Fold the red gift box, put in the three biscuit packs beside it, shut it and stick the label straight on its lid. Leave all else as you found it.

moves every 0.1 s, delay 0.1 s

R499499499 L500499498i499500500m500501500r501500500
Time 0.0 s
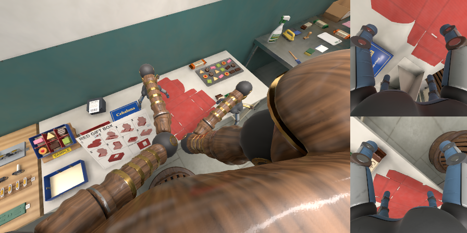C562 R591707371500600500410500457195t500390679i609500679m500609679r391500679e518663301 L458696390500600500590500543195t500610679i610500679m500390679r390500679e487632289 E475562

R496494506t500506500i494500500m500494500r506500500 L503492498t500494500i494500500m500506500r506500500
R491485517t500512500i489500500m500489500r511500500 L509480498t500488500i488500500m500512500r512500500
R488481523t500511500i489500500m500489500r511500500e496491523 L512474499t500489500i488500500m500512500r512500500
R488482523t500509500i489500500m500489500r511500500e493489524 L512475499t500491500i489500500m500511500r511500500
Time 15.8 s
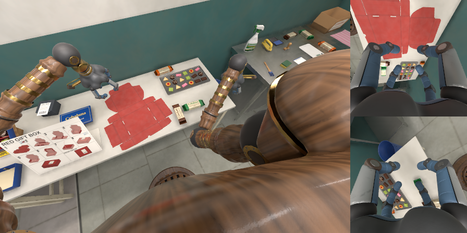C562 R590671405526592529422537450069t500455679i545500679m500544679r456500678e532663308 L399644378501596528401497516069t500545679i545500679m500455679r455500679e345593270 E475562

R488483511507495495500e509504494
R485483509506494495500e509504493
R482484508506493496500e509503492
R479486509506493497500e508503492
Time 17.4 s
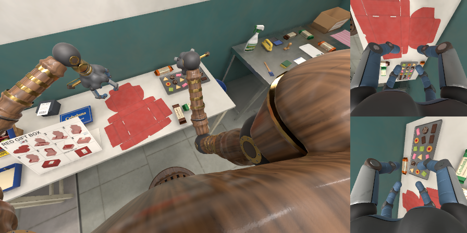C562 R511645430497567574467569436069t500455679i545500679m500544679r456500679e538666303 L399644378501596528401497516069t500545679i545500679m500455679r455500679e345593270 E475562

R411485491506481507500e495496513
R416485487504482509500e496495515
R422486484501483510500e497493518
R429488482499485510500e499491522
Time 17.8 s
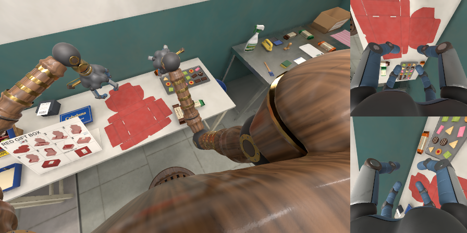C562 R470638427471559575478572435069t500455679i545500679m500544679r456500679e535664308 L399644378501596528401497516069t500545679i545500679m500455679r455500679e345593270 E475562

R438492482496487511500e502490525
R448495483493488511500e506488529
R457498484490490510500e509486532
R466503485487492508500e512484533
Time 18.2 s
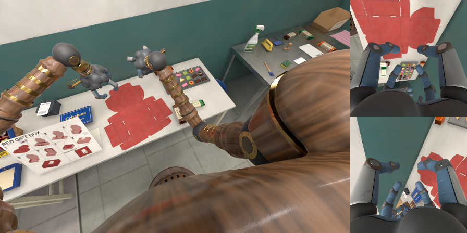C562 R441635418449557564481565427069t500455679i545500679m500544679r456500679e536660318 L399644378501596528401497516069t500545679i545500679m500455679r455500679e345593270 E475562

R475508486485493507500e515482534
R484513487483495505500e519482533
R492518488482497502500e521481532
R499522489482498500500e523480530
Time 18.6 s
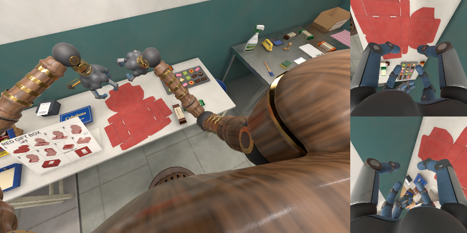C562 R428639411438564546483546413069t500455679i545500679m500544679r456500679e542654331 L399644378501596528401497516069t500545679i545500679m500455679r455500679e345593270 E475562

R507526489481499499500e526479528
R513529490481501498500e528479526
R520532491481503496500e528478524
R526534491480504494500e528478523
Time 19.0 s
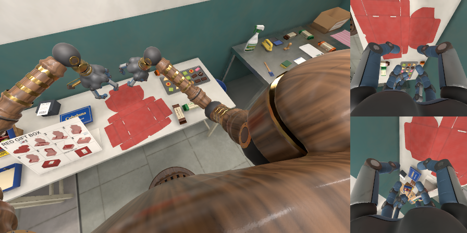C562 R429651405439575527484522404069t500455679i545500679m500544679r456500679e553646341 L399644378501596528401497516069t500545679i545500679m500455679r455500679e345593270 E475562

R531534492480506493500e528477521
R536534493481507492500e529477519
R540532494482507492500e529476517
R542528495484508491500e528475516
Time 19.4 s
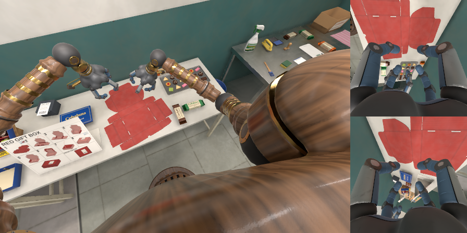C562 R441667401449585510476496403069t500455679i545500679m500544679r456500679e566638348 L399644378501596528401497516069t500545679i545500679m500455679r455500679e345593270 E475562

R541521498487507491500e524474516
R537513501490505492500e520475515
R531506504493503493500e516475515
R526499506497502494500e512475515
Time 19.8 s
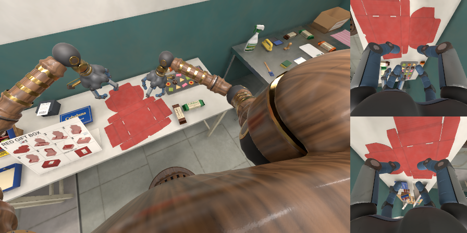C562 R458678399459591497464481409069t500455679i545500679m500544679r456500679e578629353 L399644378501596528401497516069t500545679i545500679m500455679r455500679e345593270 E475562

R521494508499500495500e510477514
R516491508501498496500e506478514
R512489508503497496500e504479513
R510486508504497497500e502480512
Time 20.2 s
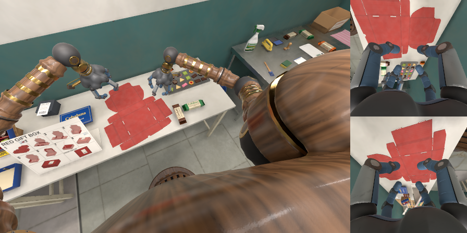C562 R468677402466594496462482409069t500455679i545500679m500544679r456500679e585619358 L399644378501596528401497516069t500545679i545500679m500455679r455500679e345593270 E475562

R507485508504496497500e501480512
R505485508504495498500e499482511
R503484508505496498500e499483510
R501485507505496498500e498485509
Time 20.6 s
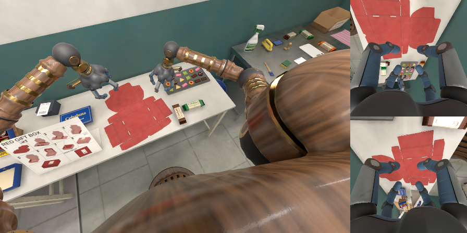C562 R471671407470595499467489406069t500455679i545500679m500544679r456500679e587611362 L399644378501596528401497516069t500545679i545500679m500455679r455500679e345593270 E475562

R501486505504496499500e497486509
R501486505504496499500e498486508
R500487505504496499500
R499488503504496499500
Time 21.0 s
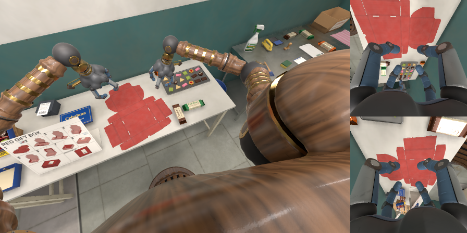C562 R472665410472596504473496404069t500455679i545500679m500544679r456500679e587604365 L399644378501596528401497516069t500545679i545500679m500455679r455500679e345593270 E475562

R500490502503497499500
R500492502503498499500
R500493502502498500500
R500494501501499500500e497493504
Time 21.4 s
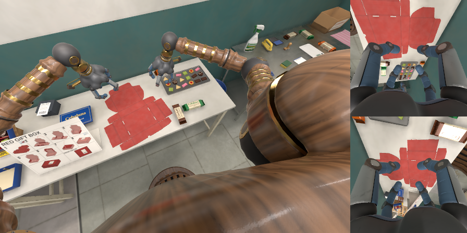C562 R472661412473596508478502403069t500455679i545500679m500544679r456500679e587601367 L399644378501596528401497516069t500545679i545500679m500455679r455500679e345593270 E475562

R500496500501499500500
hold
R500499499
hold
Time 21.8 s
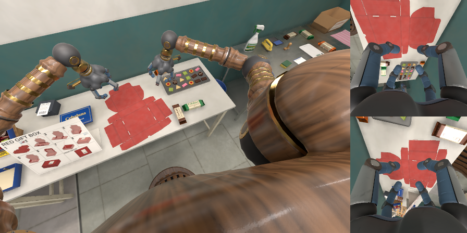C562 R471660413473596509479503402069t500455679i545500679m500544679r456500679e587599368 L399644378501596528401497516069t500545679i545500679m500455679r455500679e345593269 E475562

hold
R500499498
hold
hold
R501499498
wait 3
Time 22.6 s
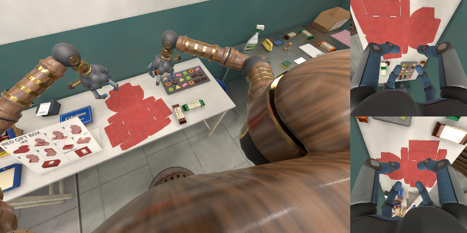C562 R472660413473596509479503402069t500455679i545500679m500544679r456500679e588599368 L399644378501596528401497516069t500545679i545500679m500455679r455500679e345593269 E475562

R501501499 L500502498
R501506499e497507502 L500507498e501507503
R500513498e496515502 L500513499e501514503
R499519498e496520502 L500518499e502520503
R500523499e496522501 L500523499e502522502
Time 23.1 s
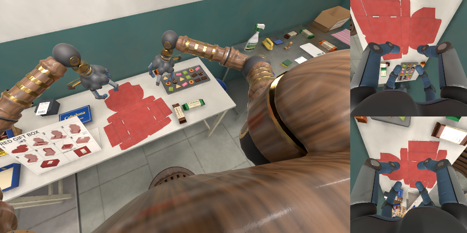C562 R472660413473596509479503402069t500455679i545500679m500544679r456500679e588599368 L399645378501596528401497516069t500545679i545500679m500455679r455500679e345593270 E475562

R500525499e496524500 L500525499e502524502
R500521499e496522501 L500521498e502522502
R500518498e497520501 L501519498e501520502
R501518498e497520501 L500519498e501520503
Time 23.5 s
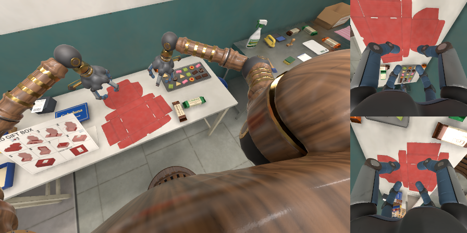C562 R472661413473596509479503402069t500455679i545500679m500544679r456500679e588600367 L399646378501596528401497516069t500545679i545500679m500455679r455500679e345594269 E475562

R501519499e497521502 L500519499e501521503
R500521499e496521502 L500520499e502522503
R499521499e496521501 L500521499e502522502
R500519499e496520501 L500520499e501520502
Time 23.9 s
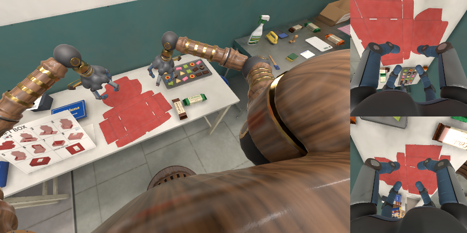C562 R472661413473596509479503402069t500455679i545500679m500544679r456500679e588600367 L399646378501596528401497516069t500545679i545500679m500455679r455500679e345594269 E475562

R500517498e497520501 L500518498e501519503
R500518498e497520501 L500518498e501520503
R500519499e496520502 L500518498e501520503
R500515499e497518503 L500515499e501519503
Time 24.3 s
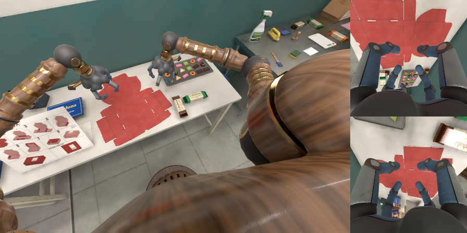C562 R472661413473596509479503402069t500455679i545500679m500544679r456500679e587600367 L399646378501596528401497516069t500545679i545500679m500455679r455500679e345594269 E475562

R500509499e497513502 L500509499e501513504
hold
hold
hold
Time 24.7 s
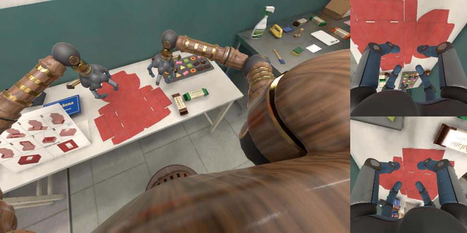C562 R472659413473596509479503402069t500455679i545500679m500544679r456500679e588599368 L399644378501596528401497516069t500545679i545500679m500455679r455500679e345593269 E475562

hold
hold
E504499
E524495
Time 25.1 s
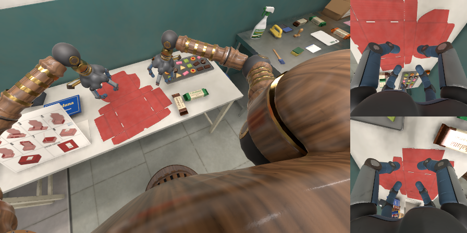C562 R472659413473596509479503402069t500455679i545500679m500544679r456500679e587599368 L399644378501596528401497516069t500545679i545500679m500455679r455500679e345593270 E475562

E554488
E583482
E597479
E591480
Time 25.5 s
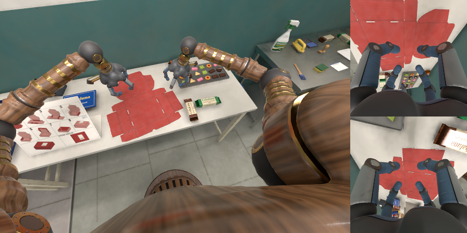C559 R505660414475596513462503408069t500455679i545500679m500544679r456500679e610600348 L427645393506596527406497534069t500545679i545500679m500455679r455500679e353593297 E486559

E564486
hold
hold
hold
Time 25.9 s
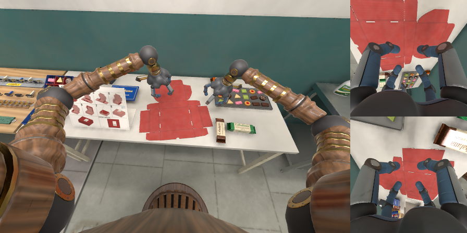C555 R561661401481596521435503424069t500455679i545500679m500544679r456500679e640601306 L480646406515596524421497561069t500545679i545500679m500455679r455500679e380595338 E504555

hold
hold
hold
R496507508 L494509507
R492515519 L488520516
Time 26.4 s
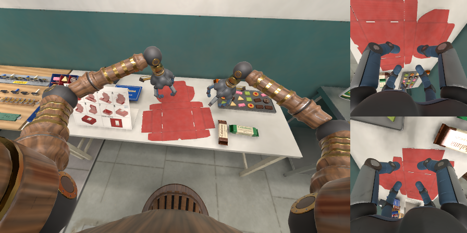C555 R563661401481596521433503425069t500455679i545500679m500544679r456500679e641601304 L482646407515596524422497563069t500545679i545500679m500455679r455500679e382595339 E505555

R487523528 L483530525
R485528534 L480536530
R485530536501501499500 L478538531
R485529535 L478537531
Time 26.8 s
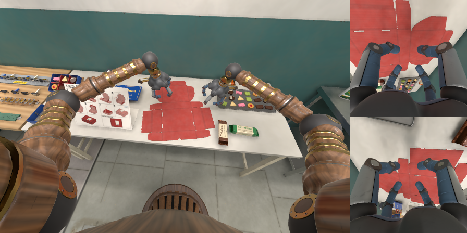C555 R558673414481596520434502425069t500455679i545500679m500544679r456500679e632604312 L475661419515596523422497563069t500545679i545500679m500455679r455500679e382600337 E505555

R486531533e466506526 L479537530501500500500e509509501
R488534529e466506523 L480538530e512508503
R493534519 L481539529e515510504
R497531508 L483540526
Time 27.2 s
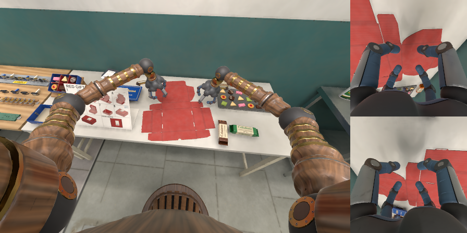C555 R552688428481596520433502426069t500455679i545500679m500544679r456500679e618607322 L466678432515596523423498563069t500545679i545500679m500455679r455500679e386604337 E505555

R500523502 L488539517
R500515499 L495534507
R500509498 L498525501
R500507498 L500515499
